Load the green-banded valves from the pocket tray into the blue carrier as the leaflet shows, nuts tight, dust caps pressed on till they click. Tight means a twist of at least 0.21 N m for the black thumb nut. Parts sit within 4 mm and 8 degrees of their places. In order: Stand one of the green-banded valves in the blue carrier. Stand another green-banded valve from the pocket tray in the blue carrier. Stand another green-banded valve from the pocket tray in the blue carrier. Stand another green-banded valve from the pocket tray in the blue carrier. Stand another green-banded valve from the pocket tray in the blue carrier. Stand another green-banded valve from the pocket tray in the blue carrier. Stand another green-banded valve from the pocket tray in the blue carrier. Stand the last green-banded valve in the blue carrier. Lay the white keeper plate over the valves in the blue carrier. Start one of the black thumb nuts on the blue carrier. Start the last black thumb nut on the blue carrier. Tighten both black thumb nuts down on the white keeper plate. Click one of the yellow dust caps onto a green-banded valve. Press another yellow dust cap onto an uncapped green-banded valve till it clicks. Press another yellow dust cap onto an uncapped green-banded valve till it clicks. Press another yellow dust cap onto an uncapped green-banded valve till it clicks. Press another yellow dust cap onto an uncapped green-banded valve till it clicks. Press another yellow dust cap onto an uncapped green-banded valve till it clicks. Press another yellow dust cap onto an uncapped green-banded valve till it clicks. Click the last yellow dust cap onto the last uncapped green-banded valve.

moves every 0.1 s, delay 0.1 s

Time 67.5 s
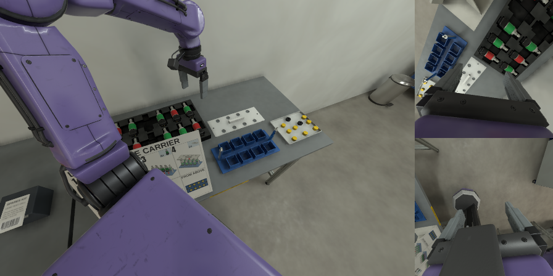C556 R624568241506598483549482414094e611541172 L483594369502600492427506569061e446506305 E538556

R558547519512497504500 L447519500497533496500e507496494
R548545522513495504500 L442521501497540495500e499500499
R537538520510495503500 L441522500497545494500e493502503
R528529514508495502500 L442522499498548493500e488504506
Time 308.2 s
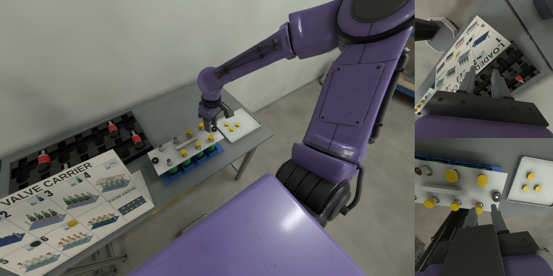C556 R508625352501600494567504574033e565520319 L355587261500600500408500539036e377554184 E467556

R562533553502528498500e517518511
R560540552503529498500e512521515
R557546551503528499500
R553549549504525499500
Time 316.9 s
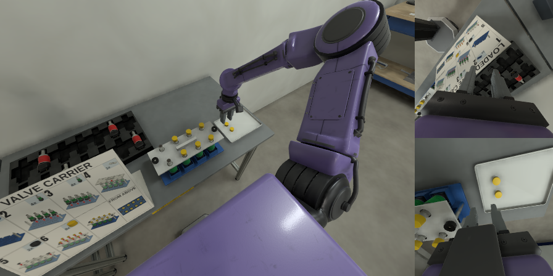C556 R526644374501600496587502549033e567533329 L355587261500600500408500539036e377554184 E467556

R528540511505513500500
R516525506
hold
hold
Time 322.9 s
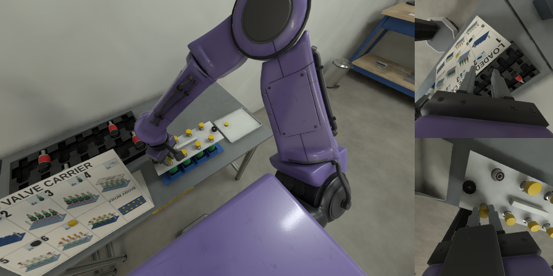C556 R461633313500600500543500590023e521520314 L355587261500600500408500539036e377554184 E467556

hold
hold
hold
hold
R500498500500500500514
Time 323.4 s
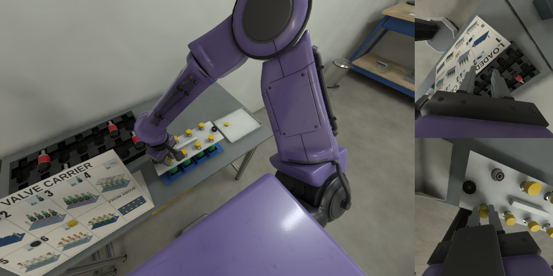C556 R461633313500600500544500590023e521520314 L355587261500600500408500539036e377554184 E467556

R500499500500500500510
hold
hold
R501498501
R504491504500501500500
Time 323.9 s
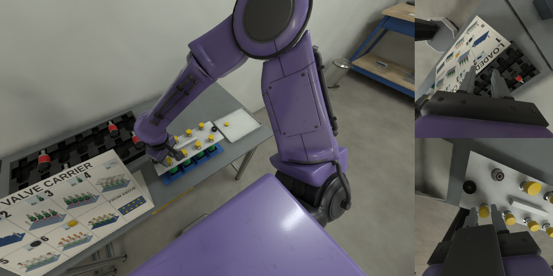C556 R461633313500600500544500590033e521520314 L355587261500600500408500539036e377554184 E467556

R509482509500504499500
R522477521499511498500
R535475533498519496500e537490504
R548478545498525495500e545491506
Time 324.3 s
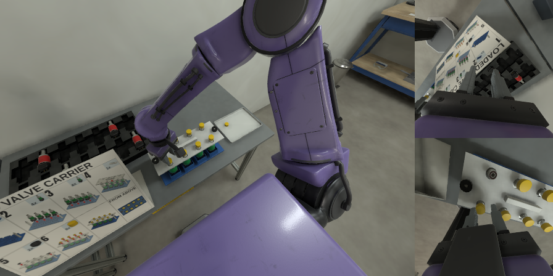C556 R464628317501600500549500587033e529517314 L355587261500600500408500539036e377554184 E467556

R556481552498528495500
R561486556498528496500
R562491557499527496500
R562497557500524497500e539502506
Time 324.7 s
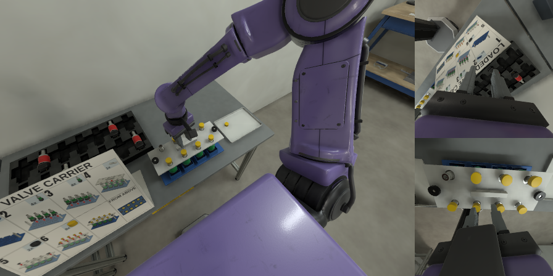C556 R481622333505600496573499569033e544515315 L355587261500600500408500539036e377554183 E467556

R562503558501522497500e535506508
R561511559501519498500e532512512
R559518560502517499500e527516514
R556527560502514500500e523521518
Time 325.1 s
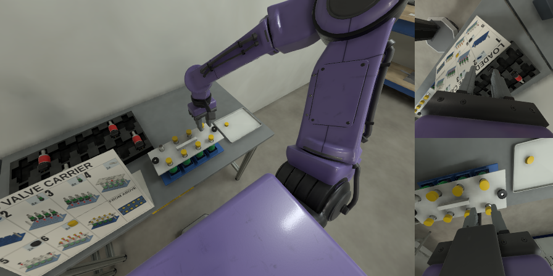C556 R501623352506600495587498549033e555518319 L355587261500600500408500539036e377554184 E467556

R553534559503512501500e519525522
R548543557503510502500e515531526
R543550554504509502500e512536528
R536555549504507502500e507541529
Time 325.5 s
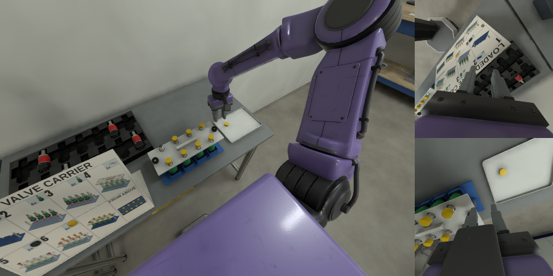C556 R517634370503600496593498537033e561527327 L355587261500600500408500539036e377554184 E467556

R529557543504506502500
R520549533503504502500
R512539524503502502500
R506524513
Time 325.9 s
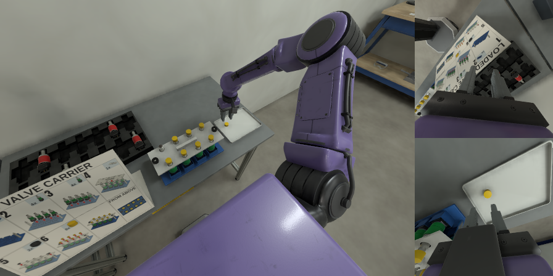C556 R526651383501600499595500531033e561539334 L355587261500600500408500539036e377554183 E467556

hold
hold
hold
hold
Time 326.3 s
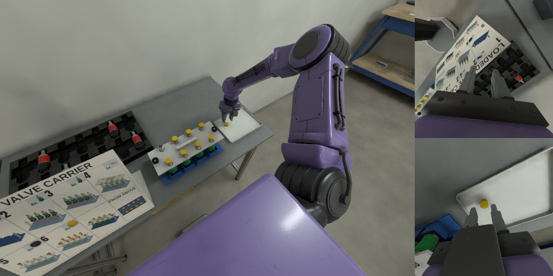C556 R527655386500600500595500531033e561542336 L355587261500600500408500539036e377554184 E467556

hold
R500508501
R500516501
R500522500
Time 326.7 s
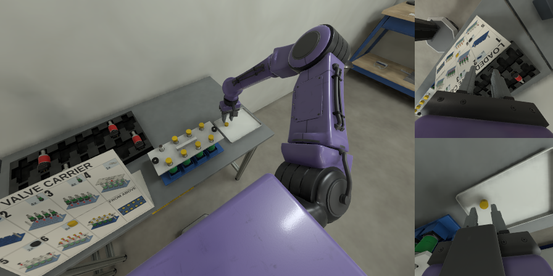C556 R527657386500600500595500531033e560543336 L355587261500600500408500539036e377554184 E467556

R500523500
R500520500500499500500
R500516500
R500510500
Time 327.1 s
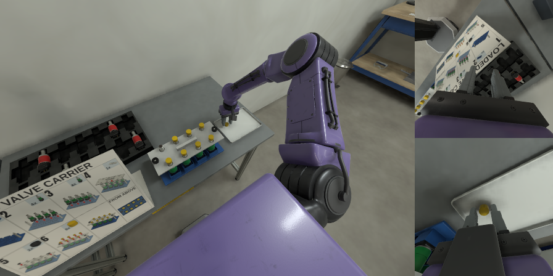C556 R527664386500600500595500532033e558547338 L355587261500600500408500539036e377554183 E467556

R500505500500500500467
hold
hold
hold
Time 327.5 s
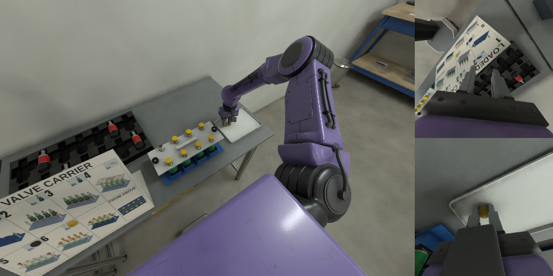C556 R527665386500600500595500532023e558548339 L355587261500600500408500539036e377554184 E467556

R500498500
R499488500
R498474498e508484492
R490457494e507472487
R480444487e503463482
